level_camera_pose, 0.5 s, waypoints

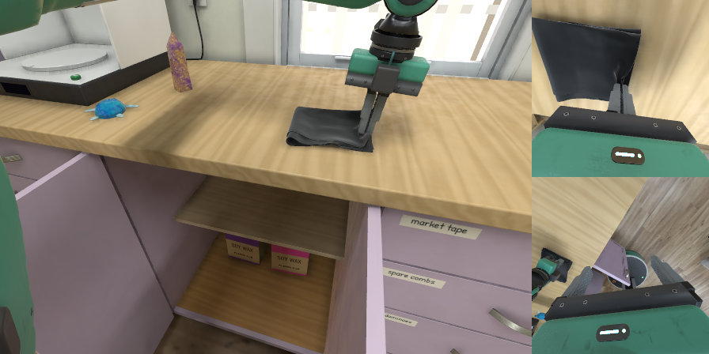R 373 -23 201, 0 100 0, 47 0 -89, 110. L 178 224 442, -8 100 2, 95 8 -31, 2. Camera 1133, -1 61 80, 100 2 0
R593494300500600500547500411110 L545556360492600502595508469002

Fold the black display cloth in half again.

L545558360492600502594508468000
